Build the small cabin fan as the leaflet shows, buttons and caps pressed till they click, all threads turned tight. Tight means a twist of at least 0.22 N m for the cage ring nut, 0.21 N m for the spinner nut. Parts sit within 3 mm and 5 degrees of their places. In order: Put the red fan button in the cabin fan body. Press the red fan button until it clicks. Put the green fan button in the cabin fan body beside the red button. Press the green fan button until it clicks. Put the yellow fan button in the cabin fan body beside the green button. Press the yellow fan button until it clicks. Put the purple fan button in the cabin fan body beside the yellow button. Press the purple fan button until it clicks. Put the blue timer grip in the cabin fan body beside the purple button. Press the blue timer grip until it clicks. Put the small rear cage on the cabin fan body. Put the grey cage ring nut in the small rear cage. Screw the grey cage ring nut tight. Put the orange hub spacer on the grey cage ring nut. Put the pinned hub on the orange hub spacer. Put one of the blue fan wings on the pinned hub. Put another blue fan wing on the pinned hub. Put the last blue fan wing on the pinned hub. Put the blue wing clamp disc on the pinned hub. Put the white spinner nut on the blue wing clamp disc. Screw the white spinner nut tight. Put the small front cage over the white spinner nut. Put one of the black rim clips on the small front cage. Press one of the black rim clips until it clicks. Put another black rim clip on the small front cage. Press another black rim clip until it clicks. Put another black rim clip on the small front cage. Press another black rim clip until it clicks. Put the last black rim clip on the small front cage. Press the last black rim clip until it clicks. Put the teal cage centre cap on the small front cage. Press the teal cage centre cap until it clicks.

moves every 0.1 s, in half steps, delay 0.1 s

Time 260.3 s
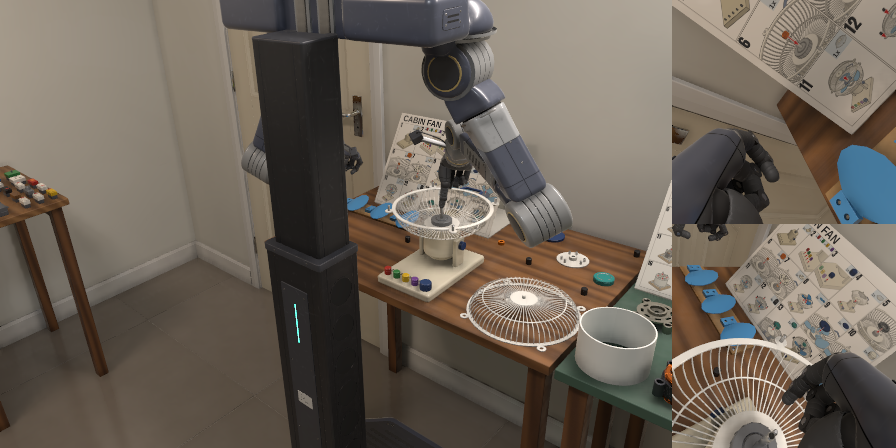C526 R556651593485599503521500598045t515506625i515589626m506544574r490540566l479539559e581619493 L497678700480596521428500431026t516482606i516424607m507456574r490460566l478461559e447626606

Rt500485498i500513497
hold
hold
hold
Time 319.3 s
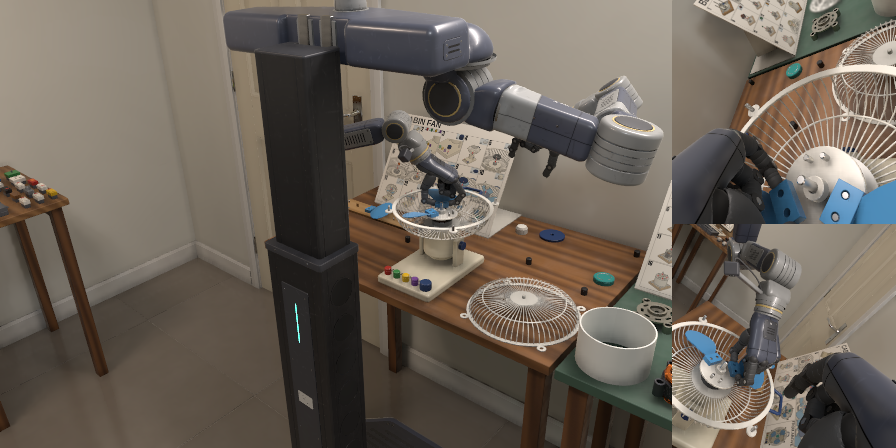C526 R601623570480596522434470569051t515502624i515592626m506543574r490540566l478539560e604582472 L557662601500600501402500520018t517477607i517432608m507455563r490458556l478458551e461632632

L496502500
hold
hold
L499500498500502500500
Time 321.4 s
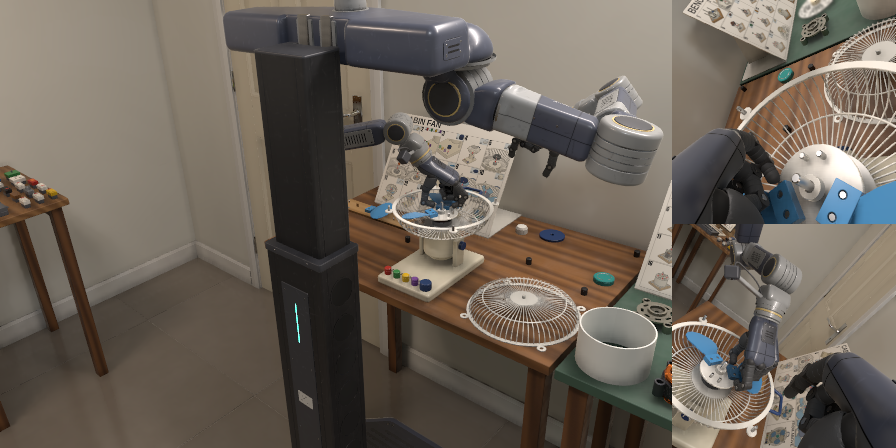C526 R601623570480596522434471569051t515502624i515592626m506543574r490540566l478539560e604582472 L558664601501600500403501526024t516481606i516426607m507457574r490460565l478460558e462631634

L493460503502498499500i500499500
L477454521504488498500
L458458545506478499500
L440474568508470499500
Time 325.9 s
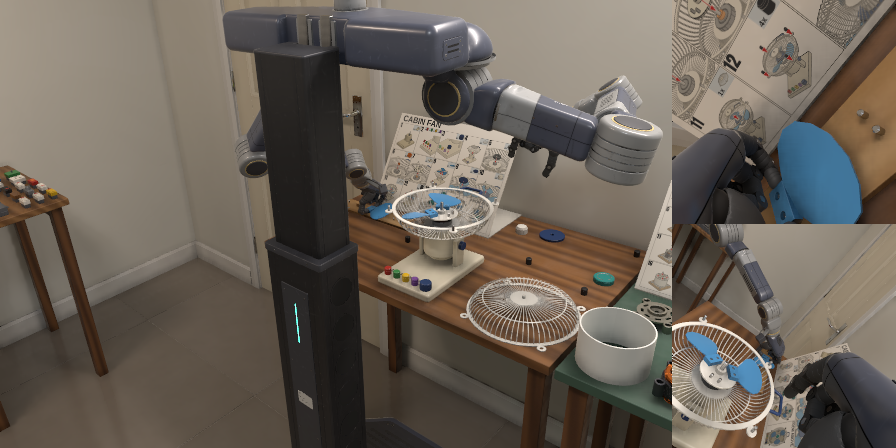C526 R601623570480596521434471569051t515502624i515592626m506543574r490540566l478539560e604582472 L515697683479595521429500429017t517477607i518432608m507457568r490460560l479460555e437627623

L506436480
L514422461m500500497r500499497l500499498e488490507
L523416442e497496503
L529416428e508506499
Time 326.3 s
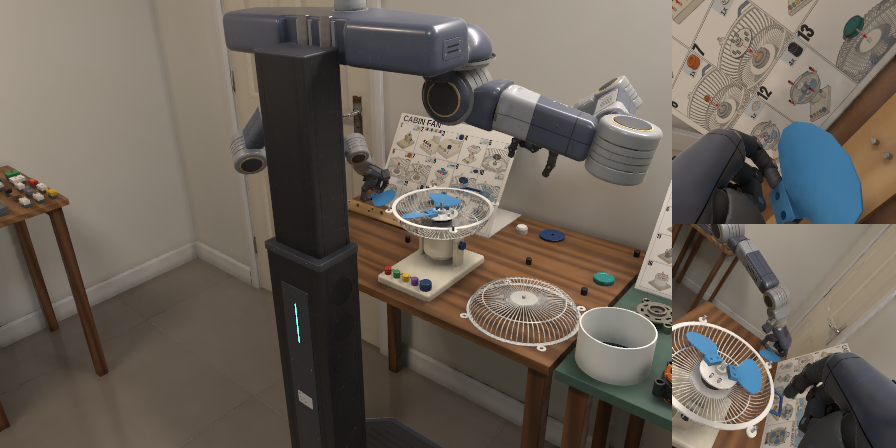C526 R600623570480596521434471569051t515502624i515592626m506543574r490540566l478539560e604582472 L518682675479595521429500429017t517477607i518432608m507457565r490459557l478459553e435625624

L534420419m500499498r499499499l500499498
L538424413498498501500
L542430412
L543436409m500499499r500498499
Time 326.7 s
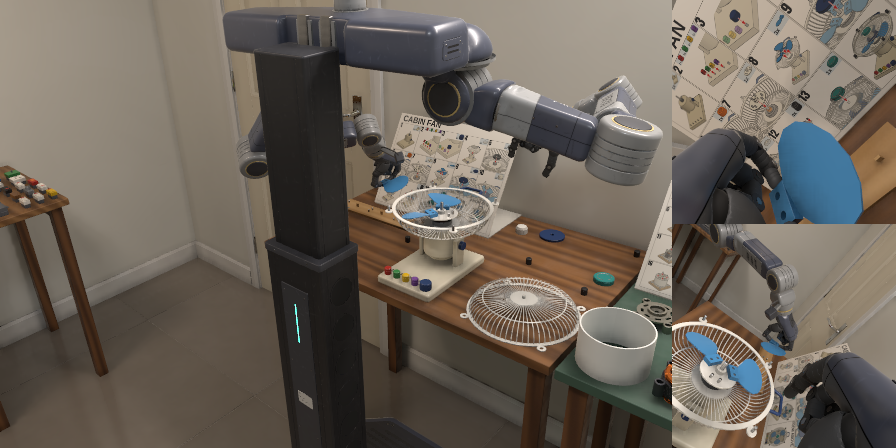C526 R600623570480596521434471569051t515502624i515592626m506543574r490540566l478539560e604582472 L527666657479596521430500429017t517477607i518432608m507456563r490458556l478458551e442630623

L543442405
L543446405500500500500
L540456412e585544434
L535466421e578538404
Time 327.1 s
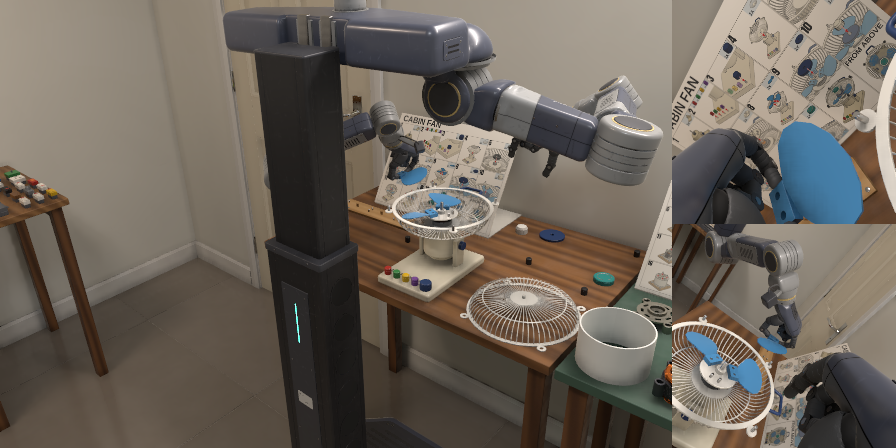C526 R601623570480596521434471569051t515502624i515592626m506543574r490540566l478539560e604582472 L537654637479596521430500429018t517477607i518432608m507455562r490457556l478458551e460640614

L532472425e569530365
L529480428e559514341
L528484431e546496355
L533484426e540484386
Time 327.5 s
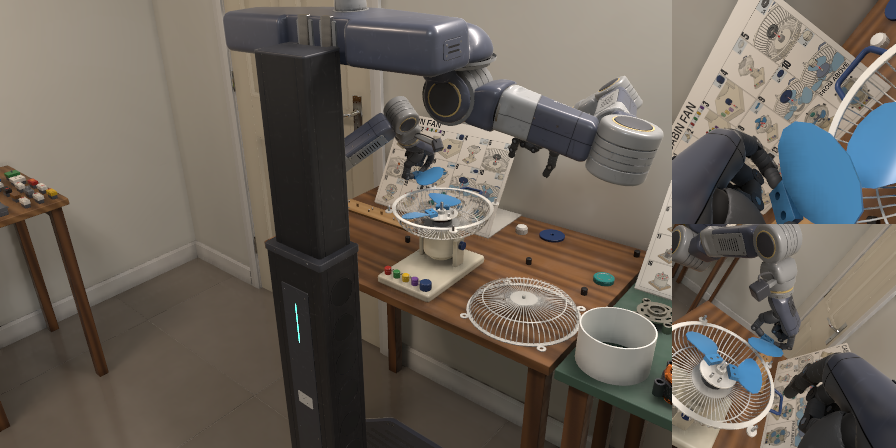C526 R601623570480596522434470569051t515502624i515592626m506543574r490540566l478539560e604582472 L545649621479596521430500429018t517477607i518432608m507455562r490457556l478458551e473643584

L541488414e538478407
L546494406e533476422
L542504407e524476439
L535514417e514480457
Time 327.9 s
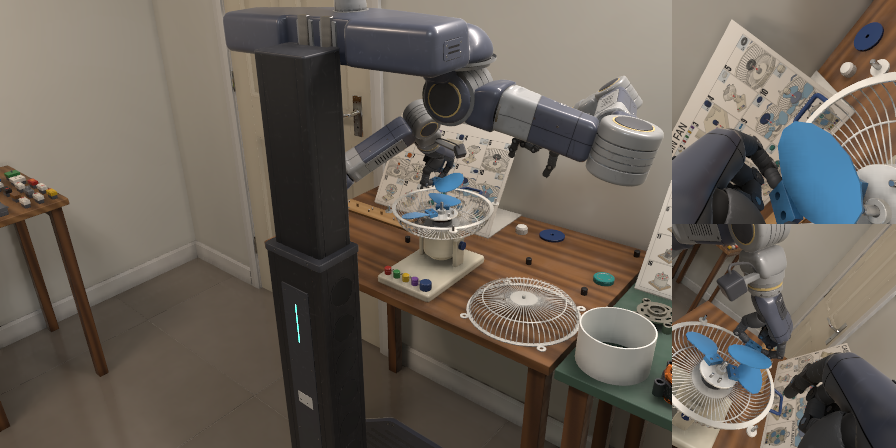C526 R601623570480596522434471569051t515502624i515592626m506543574r490540566l478539560e604582472 L555648601479595521430500429018t517477607i518432608m507455562r490457556l478458551e480638566

L527524433e508486473
L520530452e502494486
L511532471e499500498
L502526486
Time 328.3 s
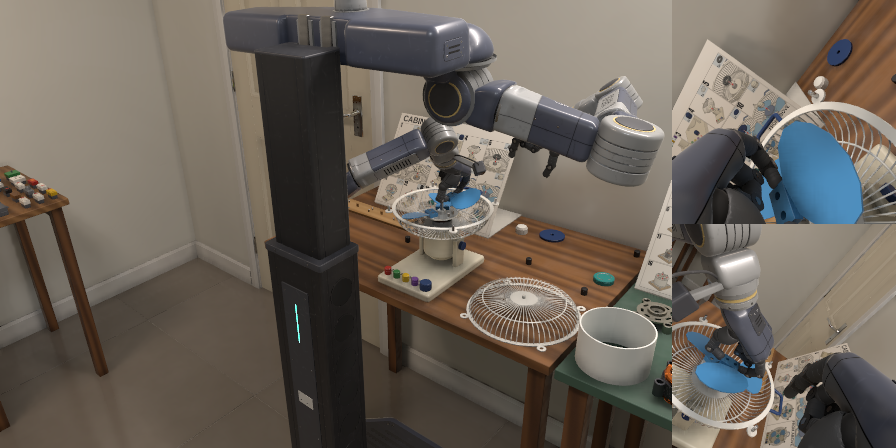C526 R601623570480596522434470569051t515502624i515592626m506543574r490540566l478539560e604582472 L560654590479595521430500429018t517477607i518432608m507455562r490457556l478458551e481636563

L498514495
L497504499
hold
hold
L496510495499502498500
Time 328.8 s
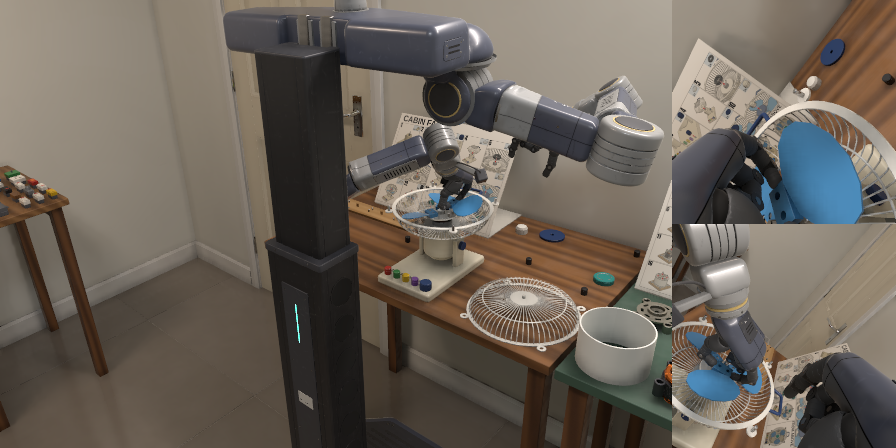C526 R601623570480596522434471569051t515502624i515592626m506543574r490540566l478539560e604582472 L561656589479595521430500429018t517477607i518432608m507455562r490457556l478458551e480637563

L493522494498502496500
L493520499498502496500
L495512504
L497508508
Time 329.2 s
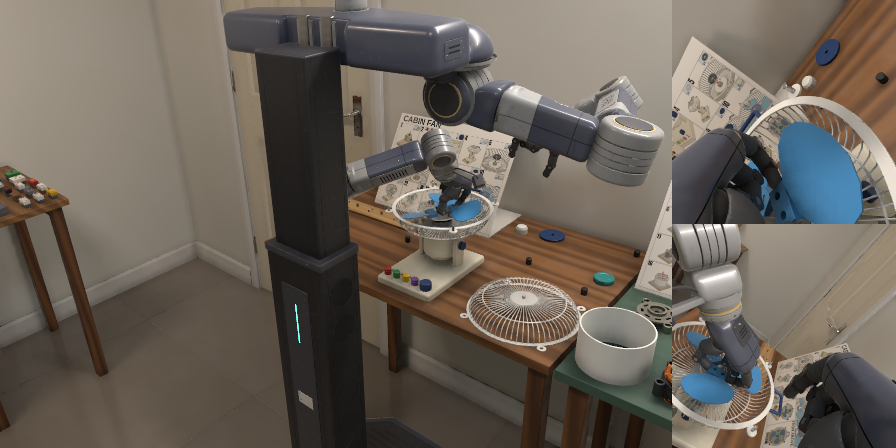C526 R601623570480596522434471569051t515502624i515592626m506543574r490540566l478539560e604582472 L560660589481596520429501430018t517477607i518432608m507455562r490457556l478458551e477638567

L497508508
L497508503
L496508500
hold
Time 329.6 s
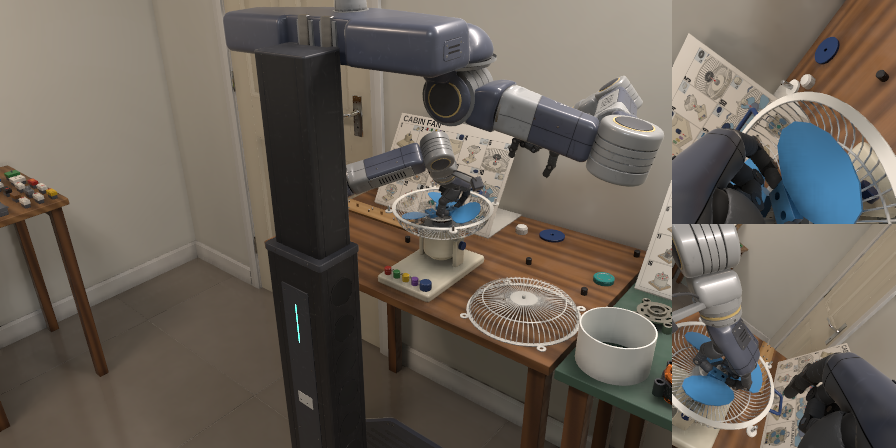C526 R601623570480596522434470569051t515502624i515592626m506543574r490540566l478539560e604582472 L560662589481596520429501430018t517477607i518432608m507455562r490457556l478458551e477639568

hold
hold
L498502501500498500500
L498504501500496500500t498492497
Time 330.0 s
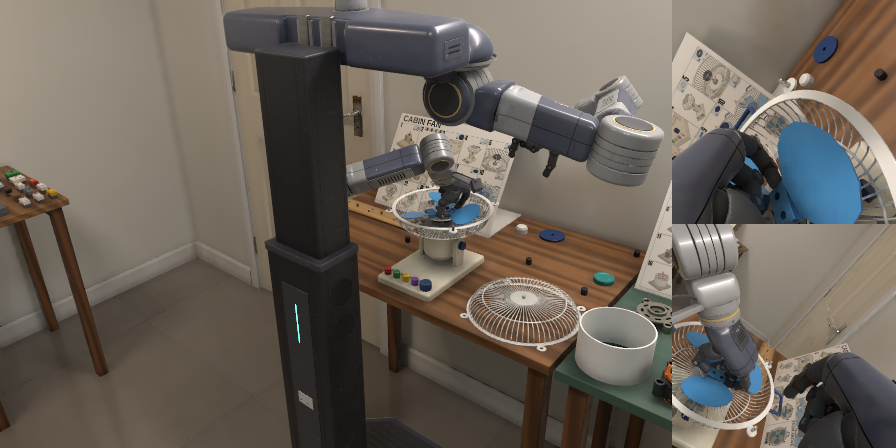C526 R601623570480596522434470569051t515502624i515592626m506543574r490540566l478539560e604582472 L560662589481596520429501430018t517477607i518432608m507455562r490457556l478458551e477639568

L497504499500496500500
L497502499500496500500t499494498i501508497
L498500501t500498499i500503499
Lt501501500i500499500
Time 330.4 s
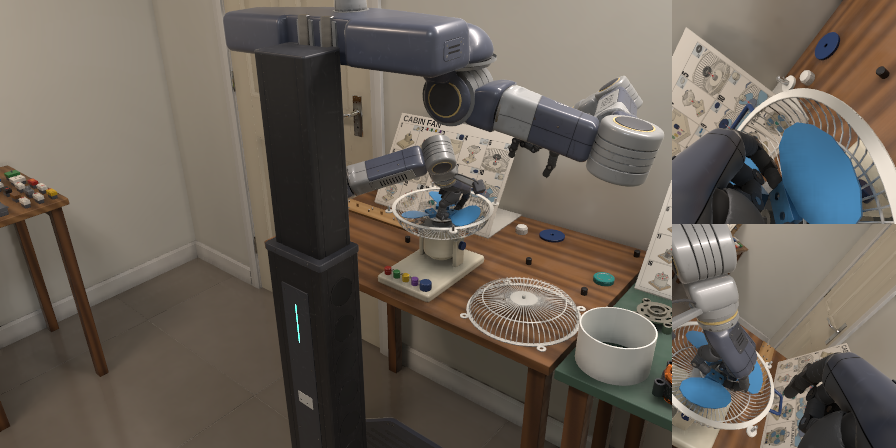C526 R601623570480596522434470569051t515502624i515592626m506543574r490540566l478539560e604582472 L560663589480596520431500427018t516476607i517432608m507455562r490457556l478458551e477638567

Lt501503500i500498500
Lt500504500i500497500
Lt499505500i500496499
Lt499502500i499496500m500501505r500502504l500502504
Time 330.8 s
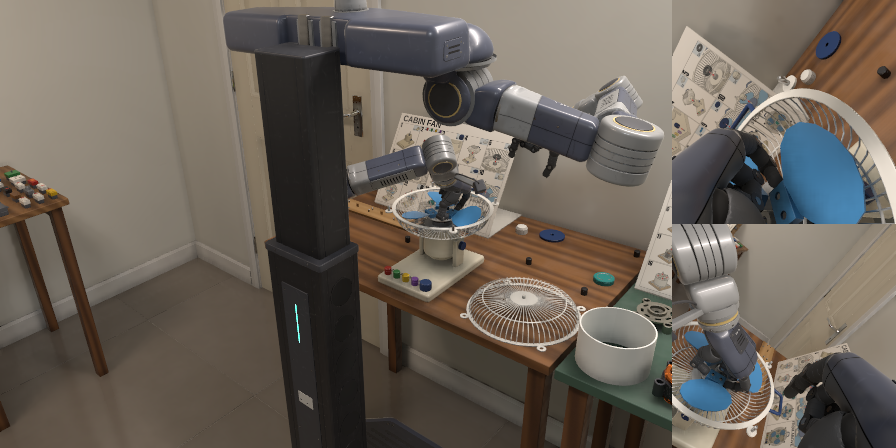C526 R601623570480596522434470569051t515502624i515592626m506543574r490540566l478539560e604582472 L560663590480596520431501427023t517480607i517429608m507455562r490457556l478458551e477638567

Li499497500m500502507r500501503l500501503
Lm500501508r500502506l501502506
Lm500500506l501501503
Lm500500505r500500504l500500503
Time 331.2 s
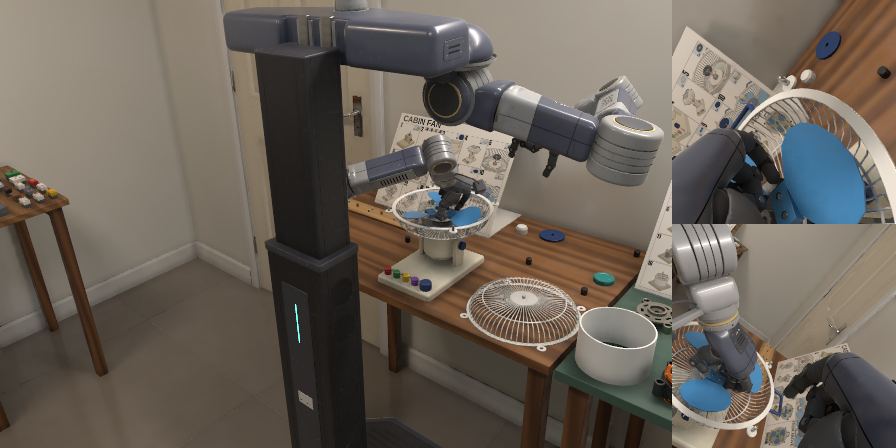C526 R601623570480596522434470569051t515502624i515592626m506543574r490540566l478539560e604582472 L560663589480596520431501427025t516481607i516426608m507457570r490459561l478460556e477638567

Lr500500502l500500502
Lr500500502
R498498501 L497496499r500500502l500500502
R501498508499502498500 L497478499r500500502l501500501
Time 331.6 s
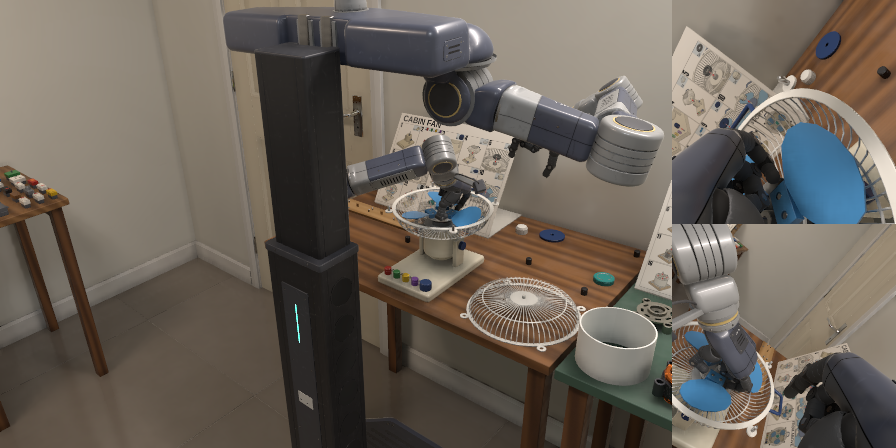C526 R601623570480596522434470569051t515502624i515592626m506543574r490540566l478539560e604582472 L560663589480596520431501428025t516481607i516426608m507457574r490459564l478461558e478638567

R507500516497506499500 L496460502499502498500r500501501l501500501
R515518528497512497500 L497456512500516496500r500501501e499504512
R521542539496518495500 L498462525499530494500e486516543
R526560550494522496500 L494468540498542490500e476524574
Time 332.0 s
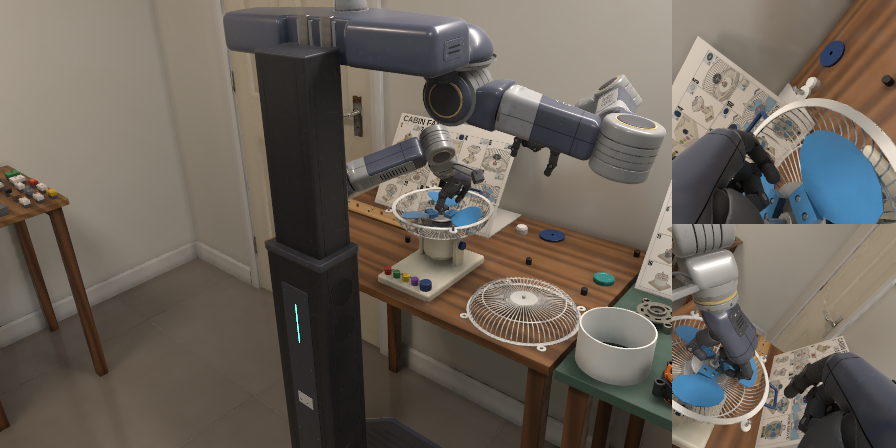C526 R604626574483596521439473574051t515502624i515592626m506543574r490540566l478539560e607583475 L560655591484596521425502433025t516481607i516426608m507457574r490460566l479461559e477639570

R531568556493524494500 L490472552497548488500e467528604
R535572559493524494500 L487474560496550486500
R535572559493526494500e525516548 L485472561496550486500
R537570560491526495500e528512553 L481470561494550487500e453484665
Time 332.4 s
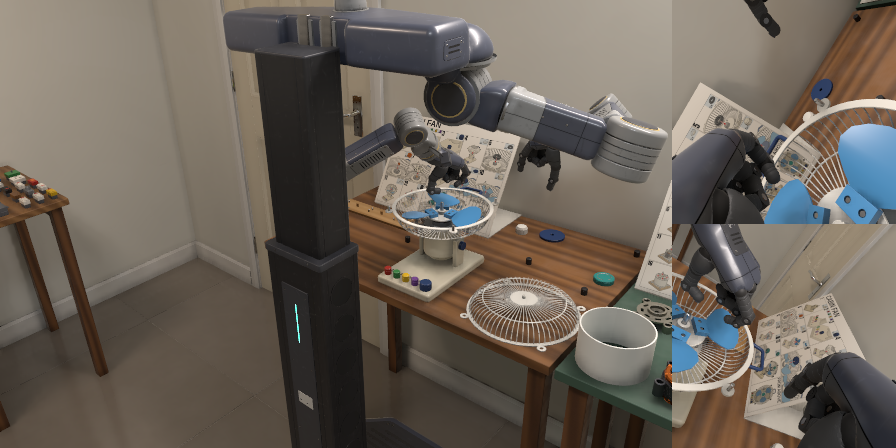C526 R612642587489598518452479585051t515502624i515592626m506543574r490540566l478539560e613587485 L559649603501597522407509464025t516481607i516426608m507457574r490460566l479461559e469643600

R537570560491526495500e526514559 L474474560492550491500e435466640
R537568560493526494500e523514562 L466474557490550491500e421452613
R537564558493526494500e522512565 L463470556490548491500e419444588
R538562557492526497500e520512570 L460466553490546491500e428452554
